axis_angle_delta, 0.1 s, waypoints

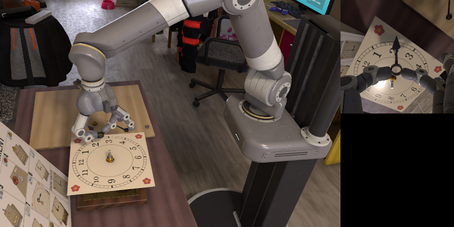R 605 60 993, -4 -3 -100, -84 -54 5, 17, tips 0 -23 158, 30 94 176, 0 18 160, -30 95 176. Base. Camera 568 834 1640, -18 -79 -59, -98 17 7

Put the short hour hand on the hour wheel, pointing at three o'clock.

position: -2.5 5.2 1.3; rotation: 0.00 0.00 -1.00 24.9; gripper: 0.2; thumb: 0.0 0.4 -0.2; index: 0.0 0.0 0.0; middle: 0.0 -0.5 -0.3; ring: 0.0 0.0 0.0
base: 0.0 0.0 0.0
